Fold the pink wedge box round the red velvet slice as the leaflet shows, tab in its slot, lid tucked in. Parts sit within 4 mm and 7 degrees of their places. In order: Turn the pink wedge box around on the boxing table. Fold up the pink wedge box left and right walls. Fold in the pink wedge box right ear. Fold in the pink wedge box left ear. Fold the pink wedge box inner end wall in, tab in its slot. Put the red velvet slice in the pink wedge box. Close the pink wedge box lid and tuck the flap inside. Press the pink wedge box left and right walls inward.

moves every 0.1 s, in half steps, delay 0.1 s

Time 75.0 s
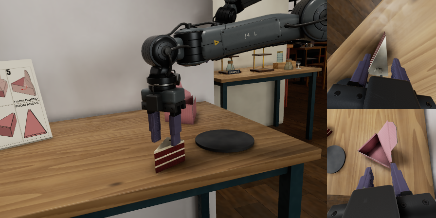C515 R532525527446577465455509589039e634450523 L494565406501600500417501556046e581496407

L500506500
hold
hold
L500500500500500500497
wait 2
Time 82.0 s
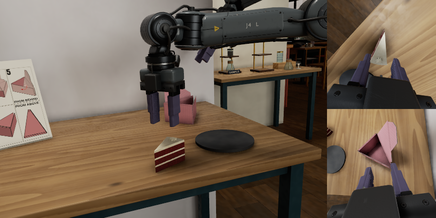C515 R532525527446577465455509589039e634450523 L494552407500600501417499556046e582496401

L501554502
L503556501
L501544502
L500538500
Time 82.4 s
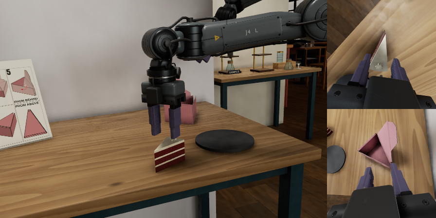C515 R532525527446577465455509589039e634450523 L494561407500600500417500556046e582496405

L500534500
L500520500
L500506500
hold
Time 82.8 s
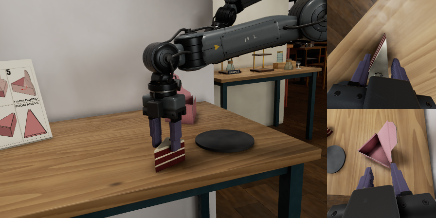C515 R532525527446577465455509589039e634450523 L494567407500600500417500556046e581496409

hold
L500500500500500500497
hold
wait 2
L500500500500500500497
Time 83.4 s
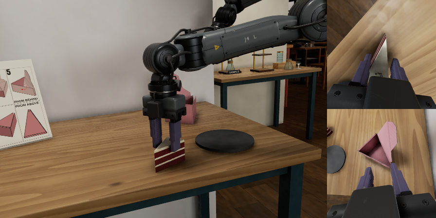C515 R532525527446577465455509589039e634450523 L494568407500600500417500556043e581496409

hold
L500500500500500500497
hold
L500500500500500500497
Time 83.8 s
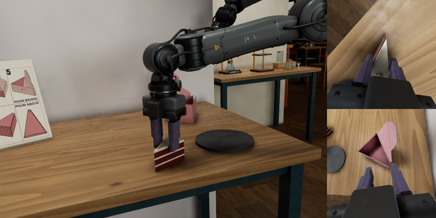C515 R532525527446577465455509589039e634450523 L494568407500600500417500556037e581496409

hold
hold
hold
L500500500500500500497
hold
hold
hold
hold
L500500500500500500497
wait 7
